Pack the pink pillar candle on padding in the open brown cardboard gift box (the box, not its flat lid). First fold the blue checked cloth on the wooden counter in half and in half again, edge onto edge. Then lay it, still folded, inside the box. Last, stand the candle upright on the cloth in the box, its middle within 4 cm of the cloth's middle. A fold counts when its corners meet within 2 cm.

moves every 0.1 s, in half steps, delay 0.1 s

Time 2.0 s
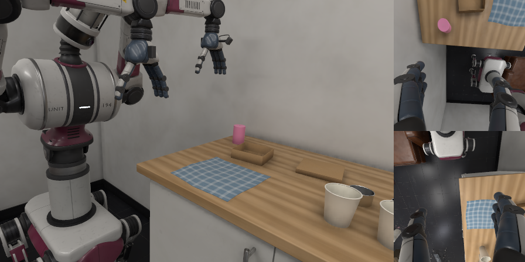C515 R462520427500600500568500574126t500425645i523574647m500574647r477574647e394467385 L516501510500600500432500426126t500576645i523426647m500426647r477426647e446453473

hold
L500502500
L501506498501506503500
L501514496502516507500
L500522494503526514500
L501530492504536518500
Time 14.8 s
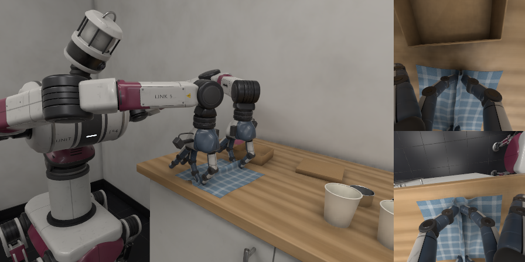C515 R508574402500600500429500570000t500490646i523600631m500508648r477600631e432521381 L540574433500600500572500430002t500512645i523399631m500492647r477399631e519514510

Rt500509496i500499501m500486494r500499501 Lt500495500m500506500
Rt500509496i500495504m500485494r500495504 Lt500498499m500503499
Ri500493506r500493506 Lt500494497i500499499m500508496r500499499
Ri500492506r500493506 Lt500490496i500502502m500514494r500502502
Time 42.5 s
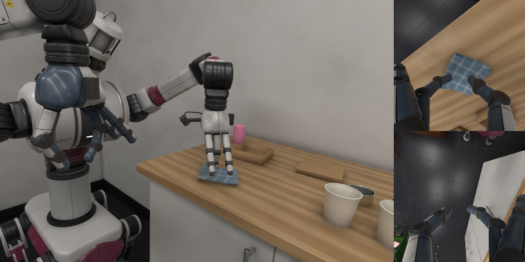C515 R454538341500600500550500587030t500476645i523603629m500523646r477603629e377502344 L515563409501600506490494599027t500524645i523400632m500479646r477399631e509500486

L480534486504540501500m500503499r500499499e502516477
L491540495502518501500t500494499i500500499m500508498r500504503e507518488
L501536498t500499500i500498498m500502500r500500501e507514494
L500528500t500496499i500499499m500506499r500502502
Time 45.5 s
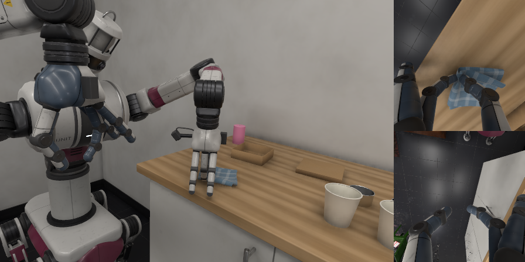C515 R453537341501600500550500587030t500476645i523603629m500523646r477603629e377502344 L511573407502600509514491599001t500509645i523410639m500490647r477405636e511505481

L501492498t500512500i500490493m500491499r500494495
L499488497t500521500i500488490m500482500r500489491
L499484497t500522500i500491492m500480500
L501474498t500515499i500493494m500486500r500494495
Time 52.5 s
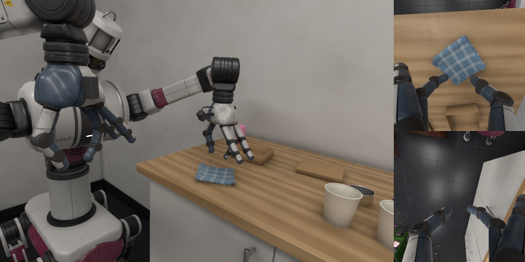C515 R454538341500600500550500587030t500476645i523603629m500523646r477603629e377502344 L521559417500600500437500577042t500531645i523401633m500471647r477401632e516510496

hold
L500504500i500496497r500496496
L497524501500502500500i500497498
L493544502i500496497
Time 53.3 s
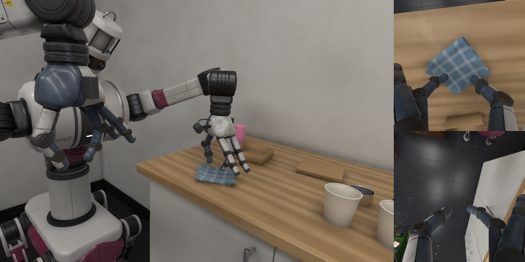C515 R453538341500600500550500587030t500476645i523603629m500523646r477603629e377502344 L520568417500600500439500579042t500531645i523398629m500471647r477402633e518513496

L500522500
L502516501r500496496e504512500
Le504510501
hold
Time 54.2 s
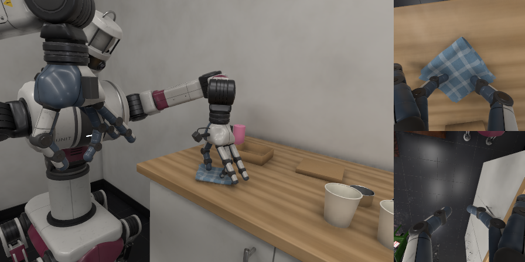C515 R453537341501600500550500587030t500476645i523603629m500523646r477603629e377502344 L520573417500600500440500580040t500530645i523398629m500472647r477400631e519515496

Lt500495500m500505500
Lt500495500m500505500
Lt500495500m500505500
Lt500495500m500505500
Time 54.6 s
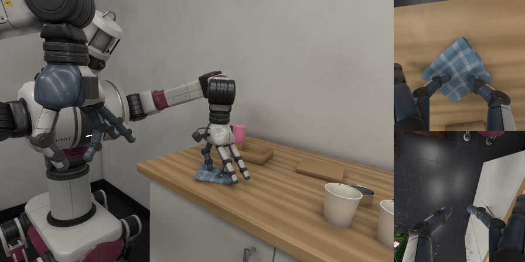C515 R453537341500600500550500587030t500476645i523603629m500523646r477603629e377502344 L520573417500600500440500580030t500525645i523398629m500477647r477397629e519515496

Lt500495500m500505500
Lt500495500m500505500
Lt500495500m500505500
Lt500495500m500505500
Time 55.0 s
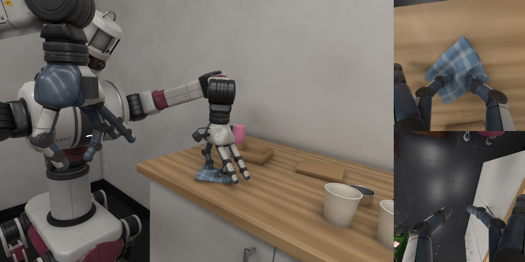C515 R453537341501600500550500587030t500476645i523603629m500523646r477603629e377502344 L520573417500600500440500580021t500520645i523398629m500482647r477397629e519515496

Lt500495500m500505500
Lt500495500m500505500
Lt500495500m500505500
Lt500494500m500505500
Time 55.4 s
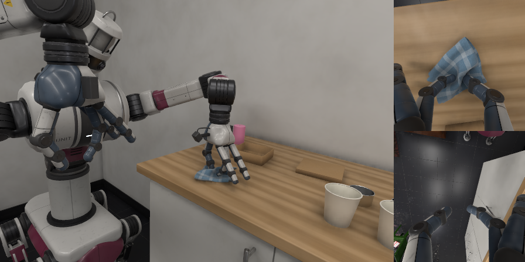C515 R453537341501600500550500587030t500476645i523603629m500523646r477603629e377502344 L520573417500600500440500580011t500515645i523398629m500486647r477397629e519515496

Lt500494500m500506500
Lt500494500m500506500
Lt500494499m500506499
Lt500493499m500507499
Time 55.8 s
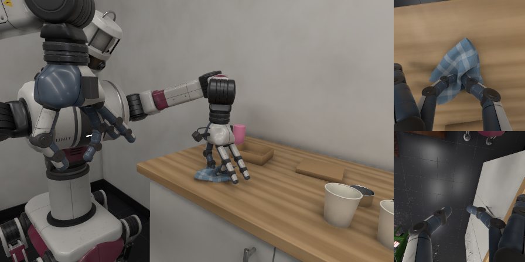C515 R453537341501600500550500587030t500476645i523603629m500523646r477603629e377502344 L520573417500600500440500580003t500510646i523398629m500490648r477397629e519515496

Lt500497499m500504499
Lt500494497i500502502m500510496r500501501
Lt500491496i500506505m500514494r500505504
Lr500507506
Li500506505
L500502500i500506505r500506505
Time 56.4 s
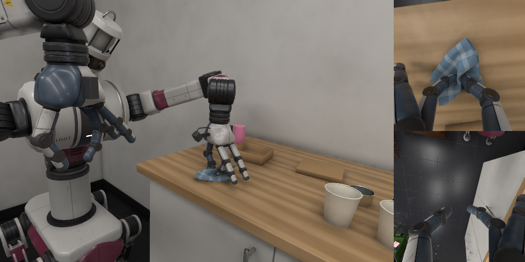C515 R453537341500600500550500587030t500476645i523603629m500523646r477603629e377502344 L520573417500600500440500580001t500510646i523402633m500491648r477401633e519515496

L500490500i500506505r500506505
L500474500i500507505r500507505
L500464500
L500466500
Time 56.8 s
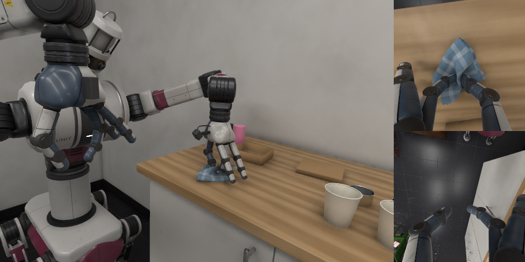C515 R454538341500600500550500587030t500476645i523603629m500523646r477603629e377502344 L520571417500600500440500580001t500510646i523409638m500491648r477408638e518514496

L500480500i500502501r500503502
Li500502501
Li500502501
Li500503502
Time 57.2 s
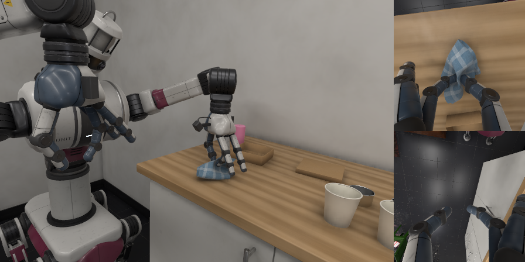C515 R453537341500600500550500587030t500476645i523603629m500523646r477603629e377502344 L520566417500600500440500580001t500510646i523412641m500491648r477412641e517512496

Li500503502
hold
Li500501500
hold
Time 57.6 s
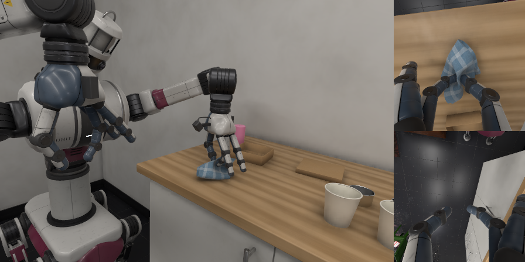C515 R453537341501600500550500587030t500476645i523603629m500523646r477603629e377502344 L520566417500600500440500580001t500510646i523415643m500491648r477413641e517512496

hold
L500476500i500503501
L501450503i500504502e493484495
L514438514500504500500i500504502e495486509
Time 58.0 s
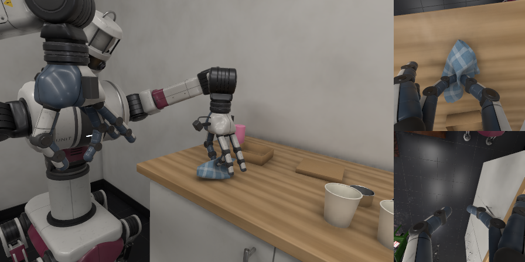C515 R454538341500600500550500587030t500476645i523603629m500523646r477603629e377502344 L520564417500600500440500580001t500510646i523416643m500491648r477413641e517511496

L529440532500510500500i500504502
L549446552500518500500
L562454568500522500500
L569470577502524501500e505512555
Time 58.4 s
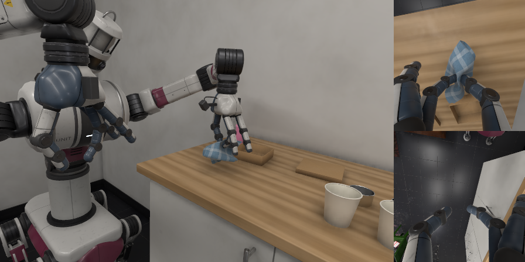C515 R453538341500600500550500587030t500476645i523603629m500523646r477603629e377502344 L526551423500600500446500584001t500510646i523421645m500491648r477413641e516508501

L572488581503526499500
L574498581503526499500
L574498581501526498500
L566498574500524500500
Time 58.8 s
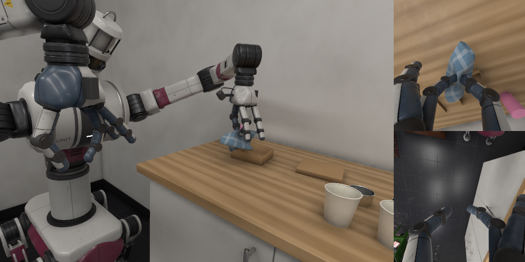C515 R454538341500600500550500587030t500476645i523603629m500523646r477603629e377502344 L541547440500600500462500593001t500510646i523422645m500491648r477413641e517511513

L561500566502520501500e501520530
L555502559503518499500
L549502552501518498500
L529498532
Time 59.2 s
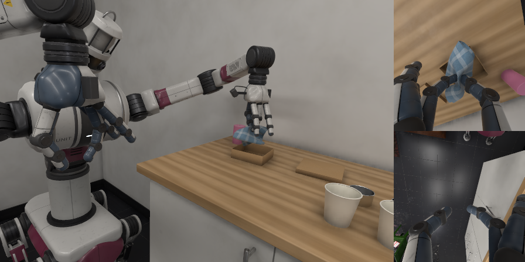C515 R454538341501600500550500587030t500476645i523603629m500523646r477603629e377502344 L554547455500600500478500597001t500510646i523422645m500491648r477413641e517515521

hold
hold
hold
hold
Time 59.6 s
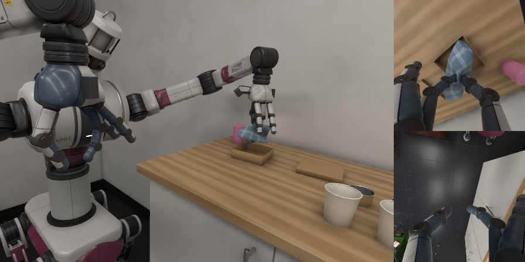C515 R453538341501600500550500587030t500476645i523603629m500523646r477603629e377502344 L558547459500600500482500598001t500510646i523422645m500491648r477413641e517515523

L500500500
hold
hold
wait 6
L498522510500506500500
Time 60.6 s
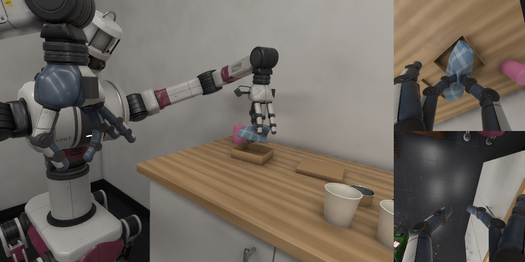C515 R453537341501600500550500587030t500476645i523603629m500523646r477603629e377502344 L558547459500600500482500598001t500510646i523422645m500491648r477413641e517515523

L499542519500512500500
L500550517500510500500
L499544508
L499542504500502500500
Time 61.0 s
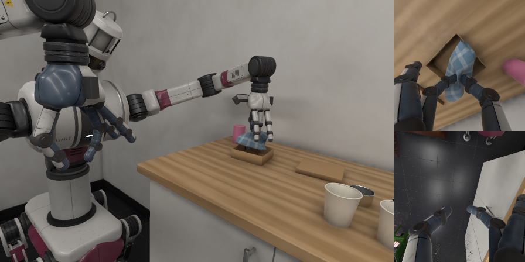C515 R453537341500600500550500587030t500476645i523603629m500523646r477603629e377502344 L558555462501600500488500599001t500510646i523422645m500491648r477413641e517519527

L499540502
L501538498
L501534496
L500530494e505514498
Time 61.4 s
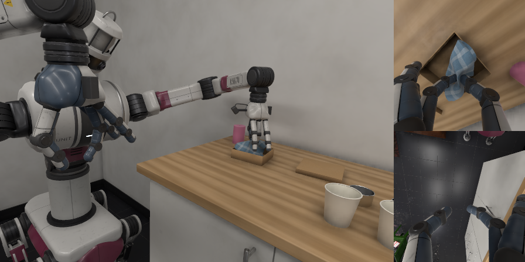C515 R453537341501600500550500587030t500476645i523603629m500523646r477603629e377502344 L558564462501600500489500599001t500510646i523422645m500491648r477413641e518522529

L501528492e506516496
L501526492
L501524492
L500522496
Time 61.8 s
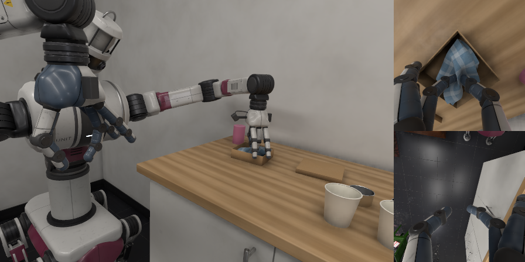C515 R453537341500600500550500587030t500476645i523603629m500523646r477603629e377502344 L558570461501600500489500599001t500510646i523422645m500491648r477413641e519524529

L501516498
L500508500
L500504500
hold
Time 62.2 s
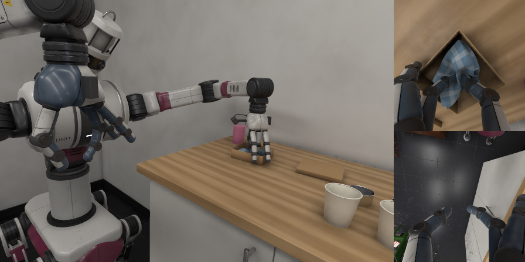C515 R453537341501600500550500587030t500476645i523603629m500523646r477603629e377502344 L558572460501600500489500599001t500510646i523422645m500491648r477413641e519525529

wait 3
Lt500500498i500494497m500504497r500496497
Lt500514500i500486492m500488499r500493495
Lt500524499i500477485m500477499r500487490
Lt500525500m500475500r500487490
Lt500523499m500478499
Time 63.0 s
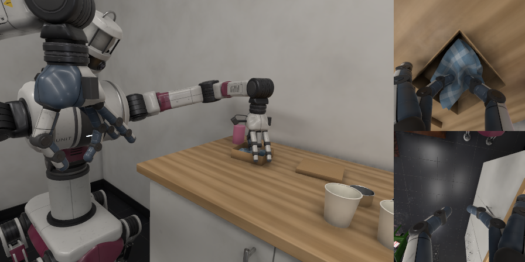C515 R453538341500600500550500587030t500476645i523603629m500523646r477603629e377502344 L558572460501600500489500599026t500522645i523405635m500478646r477404635e519525529

Lt500518499i500496496m500485499
Lt500513499m500490499
Lt500505500m500496500
L500486500t500493500i500501501m500508500r500501501
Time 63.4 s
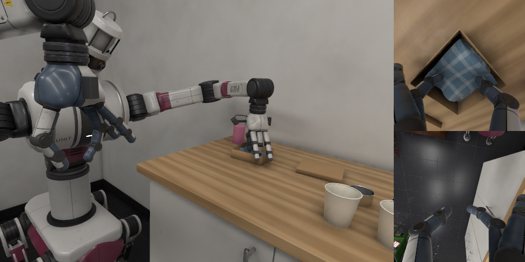C515 R453537341501600500550500587030t500476645i523603629m500523646r477603629e377502344 L558572460501600500489500599062t500541644i523398630m500461645r477398629e519525529

L500472500t500488500i500505504m500514500r500505504
L501464498i500506505r500507506
L500464500i500506505m500508499r500507505
L500452500t500502501i500496496m500496501r500496496
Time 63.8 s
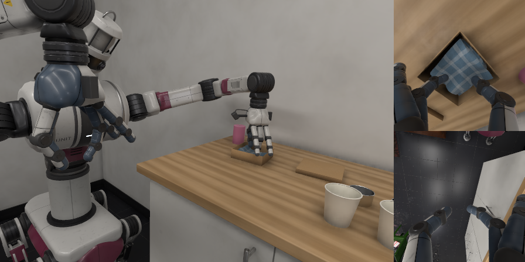C515 R453537341501600500550500587030t500476645i523603629m500523646r477603629e377502344 L558566460501600500489500599041t500531644i523403633m500473646r477402634e518523528

L500438500t500504501i500494495
L498430499
L500436500e500478478
L500462500
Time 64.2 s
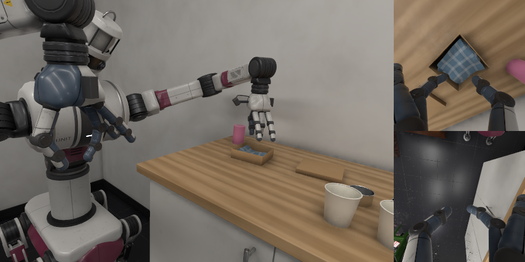C515 R453537341501600500550500587030t500476645i523603629m500523646r477603629e377502344 L558553460501600500489501599048t500534645i523398629m500468646r477398629e518518526

L500488500m500499500
hold
hold
R500496500 L500498500
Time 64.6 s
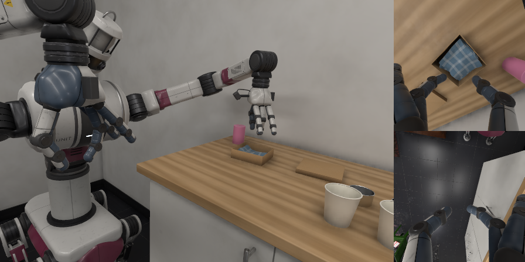C515 R453537341500600500550500587030t500476645i523603629m500523646r477603629e377502344 L558550460501600500489500599049t500534645i523397629m500467646r477398629e517517524

R497482503e492458527 L497484501e483458504
R495460507498500499500e482410553 L495462502498500499500e464412506
R490438509497500497500e483386573 L493438506497500497500e449380498
R493442506e495394575 L495440507e445376486
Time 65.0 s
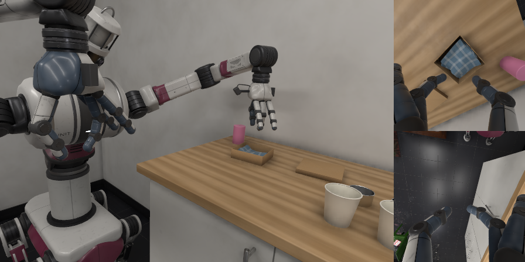C515 R453531342501600499550500587030t500476645i523603629m500523646r477603629e375492350 L557543460501600499489501599049t500534645i523397629m500467646r477398629e514508525

R504458495e508414569 L503458499e449388472
R508472490e518432560 L508472495e454404463
R507482494502500501500e520452548 L506482496502500501500e462426458
R506500496e520474531 L503498497502500501500e474454460
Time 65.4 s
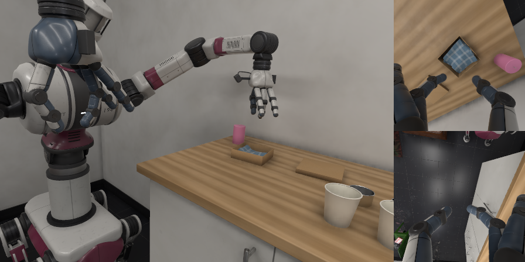C515 R453521342501600500550500587030t500476645i523603629m500523646r477603629e376473365 L558534461501600499489501599050t500534645i523397629m500467646r477398629e503484519

R507510494e511492515 L505510498e491480479
R504508495499500502500 L505506498e498496495
hold
hold
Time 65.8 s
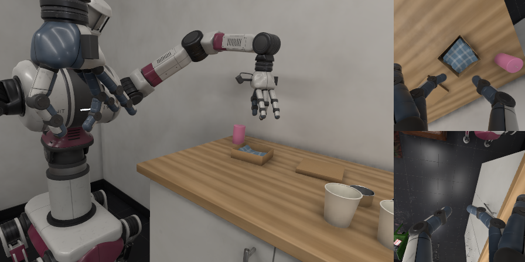C515 R454523341500600500550500587030t500476645i523603629m500523646r477603629e380470369 L559536460500600500489500599050t500534645i523397629m500467646r477398629e500478514

L497498501500500500500
L503504499t500506502i500504504m500494502r500504504
Lt500520504i500513510m500485503r500512510
Lt500532502i500519513m500470502r500519513
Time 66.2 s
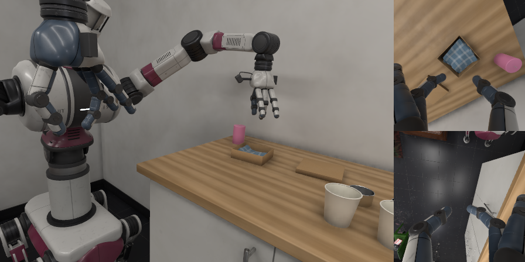C515 R454523341500600500550500587030t500476645i523603629m500523646r477603629e379470369 L558535460500600500489500599055t500537646i523399630m500464648r477399630e499478514

Lt500534499i500522513m500469499r500522513
Lt500524497i500518509
Lt500515496m500489497r500511505
Lm500492498
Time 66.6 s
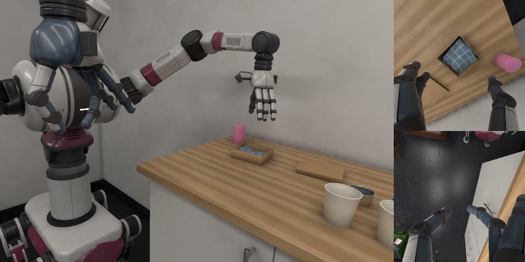C515 R454523341500600500550500587030t500476645i523603629m500523646r477603629e379470369 L558535460500600500489500599120t500570647i523422645m500433648r477421644e499478514

Lt500503499
L499502508t500498499i500505501m500503500r500506501
L493514547500502500500t500489499i500513500m500512500r500513500
L485524591500504500500r500513500
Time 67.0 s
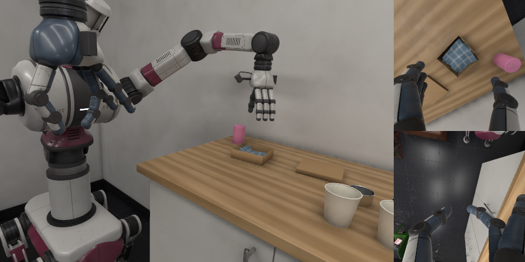C515 R454523341500600500550500587030t500476645i523603629m500523646r477603629e379470369 L558536462501600501489500599124t500572646i523428647m500430647r477428647e499478514

L483530613499506502500t500490499i500511499m500510499r500511499
R499498502 L481530613499506502500t500493500i500511500m500511500r500512500e500548626
L483530607499504502500t500494500i500512500m500511500r500512500e513598635
L487528602500504500500t500495500i500506500m500505500r500506500e512618620
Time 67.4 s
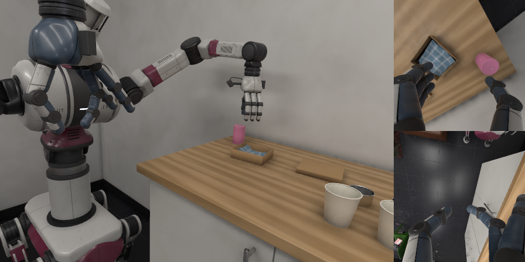C515 R453522341500600500550500587030t500476645i523603629m500523646r477603629e379470369 L554542485500600500493501600098t500560645i523444646m500445647r477445646e498481538

L489528592502504501500t500494500i500505500m500504500r500504500e502606591
L488524577t500492500r500502500e495584564
L492516544t500501500i500503500m500503500r500503500e496550535
L498506516t500499500i500501500m500501500r500501500
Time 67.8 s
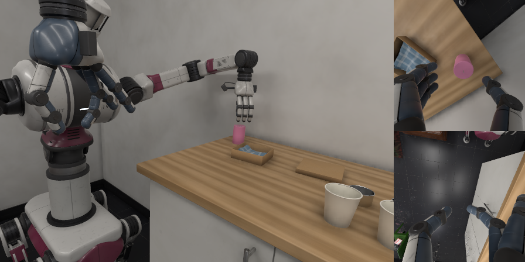C515 R453523341500600500550500587030t500476645i523603629m500523646r477603629e379470369 L552547503501600499495501600086t500554645i523450646m500450647r477450646e498504559

Li500501500r500501500
Lt500495500i500503500m500502500r500502500
L502504501i500501500m500501500r500500501
L502524501t500495500i500501500m500502500r500502500
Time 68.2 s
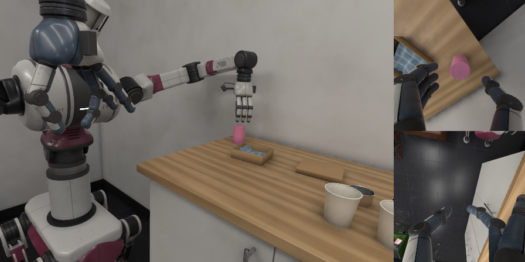C515 R453522341500600500550500587030t500476645i523603629m500523646r477603629e379469369 L552548503500600500495500600084t500553645i523452646m500451647r477452646e498506560

L499546502500502500500t500498500i500499500m500499500r500499500e502534511
L500552504e505540510
L500550504m500499500e502538511
L499542502i500499500e503530510
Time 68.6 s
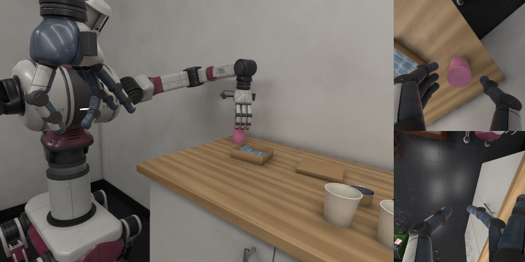C515 R454522341500600500550500587030t500476645i523603629m500523646r477603629e379470369 L552557504500600500496500600082t500551645i523452646m500451647r477452647e499511561

L500534500e502522505
L500518500e500510504
Le499504504
L500500500
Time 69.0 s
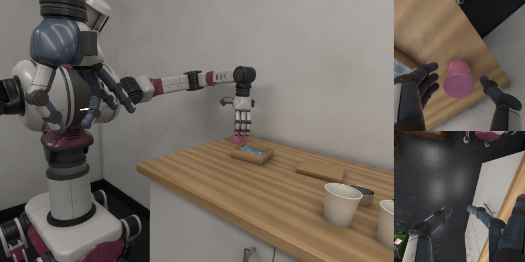C515 R454522341500600500550500587030t500476645i523603629m500523646r477603629e379470369 L552563504500600500496500600082t500551645i523451646m500451647r477451647e499516563

hold
Lt500496500i500504500m500504500r500504500
Lt500495500i500505500m500505500r500505500
Li500505500r500505500
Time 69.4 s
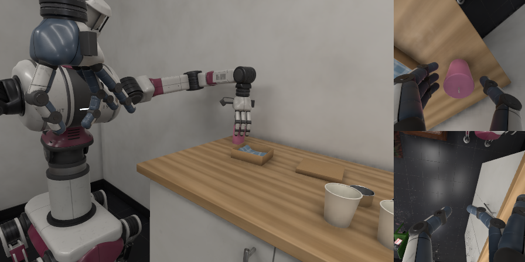C515 R454523341500600500550500587030t500476645i523603629m500523646r477603629e379470369 L552563504500600500496500600079t500549645i523453646m500453647r477453647e499516563

Li500505500m500505500r500505500
Li500505500m500505500r500505500
Lt500498500i500505500m500505500r500505500
Lt500497500i500505500m500505500r500505500
Lt500496500i500505500m500505500r500505500
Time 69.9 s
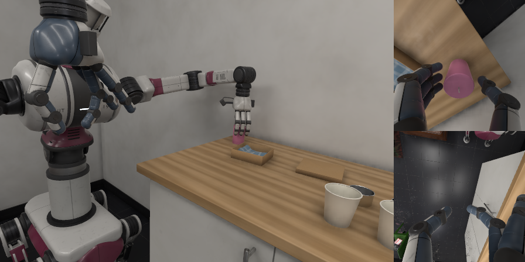C515 R453522341500600500550500587030t500476645i523603629m500523646r477603629e379470369 L552563504500600500496500600067t500545645i523461646m500460647r477461647e499516563

Lt500496500i500505500m500505500r500505500
Lt500496500i500505500m500505500r500505500
Lt500495500i500505500m500505500r500505500
Lt500495500i500505500m500505500r500505500
Lt500495500i500505500m500505500r500505500
Lt500495500i500505500m500500499r500505500
Lt500495500i500505500m500499500r500505500
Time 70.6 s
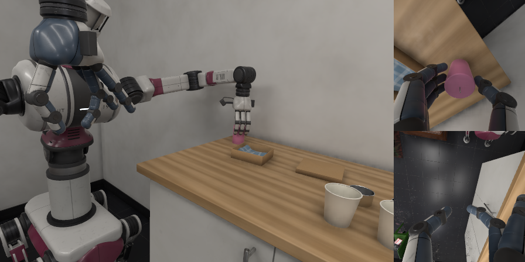C515 R453522341500600500550500587030t500476645i523603629m500523646r477603629e379470369 L552563504500600500496500600052t500538645i523470647m500468647r477470647e499516563

Lt500495500i500505500r500505500
Lt500498499i500505500r500505500
Lt500500499i500505500r500505500
Li500505500r500505500
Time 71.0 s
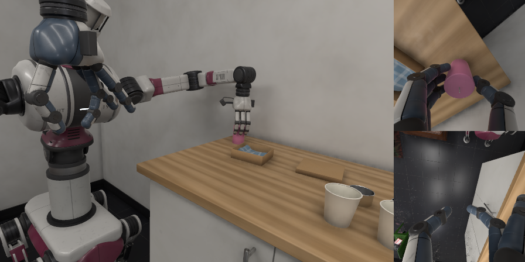C515 R453522341500600500550500587030t500476645i523603629m500523646r477603629e379470369 L552563504500600500496500600050t500535645i523476647m500467647r477476647e499516563

Li500505500r500502500
Li500505500r500499500
Lt500496500i500501500m500502500r500502500
Lt500491499i500502499m500504499r500505499
Lt500486498i500505498m500507499r500507498
Lt500486497i500506498r500507498
